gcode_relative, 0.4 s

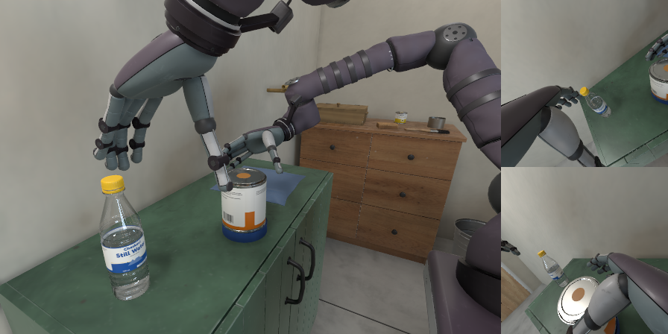R 583 -86 159, -22 84 -50, 97 25 0, 114, tips 15 -25 137, 22 128 134, 4 131 139, -14 128 132, -31 114 116. L 518 212 261, 0 0 -100, -100 0 0, 114, tips 15 19 139, 22 -128 134, 4 -131 139, -14 -129 132, -32 -120 113. Camera 307 434 373, 44 -83 -34, -88 -47 0

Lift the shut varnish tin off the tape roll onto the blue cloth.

T1 G91 G1 X-5.6 Y19.3 Z-41.0
T1 M100 (little) -0.9 7.3 -3.7
T2 M100 (thumb) -0.1 -1.4 0.1
